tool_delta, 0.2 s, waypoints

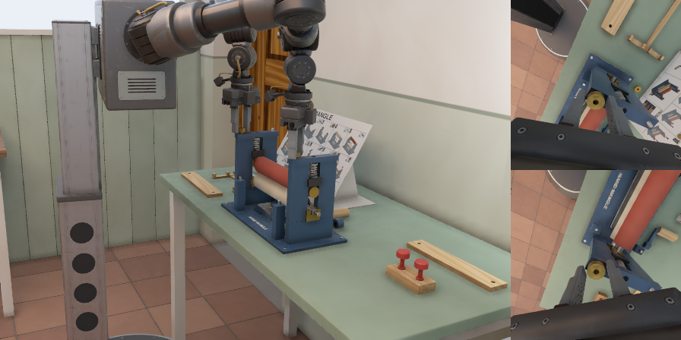R 110 327 1346, 0 100 1, 42 -1 91, 34. L -34 326 1633, 0 100 0, 74 0 68, 34. Base. Camera 582, 1 27 96, 100 -3 0

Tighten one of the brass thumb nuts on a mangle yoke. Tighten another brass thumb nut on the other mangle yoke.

R501500500500500496479 L500500500500500496481 B500500500
